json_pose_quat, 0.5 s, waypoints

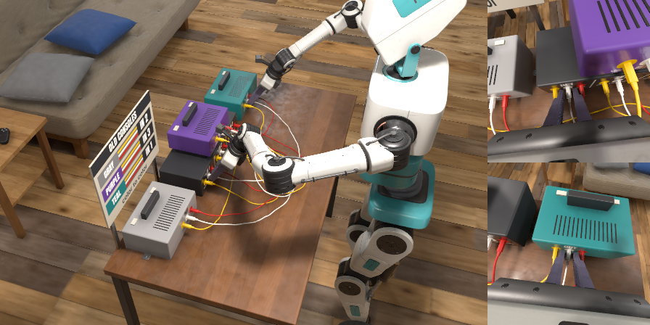R 612 -309 59, 51 0 -86, 0 -100 0, 22. L 610 149 59, 50 0 -86, 1 -100 0, 22. Base. Camera 116 1309 1343, 23 -68 -70, -95 -31 -1
{"right": {"position": [0.612, -0.309, 0.059], "rotation": [0.000, 0.965, 0.000, 0.262], "gripper": 0.022}, "left": {"position": [0.610, 0.149, 0.059], "rotation": [0.001, -0.965, -0.003, -0.261], "gripper": 0.022}, "base": [0.000, 0.000, 0.000]}

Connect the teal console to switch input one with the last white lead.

{"right": {"position": [0.528, -0.248, 0.162]}, "left": {"position": [0.527, 0.176, 0.162], "rotation": [0.001, -0.965, -0.004, -0.261]}}
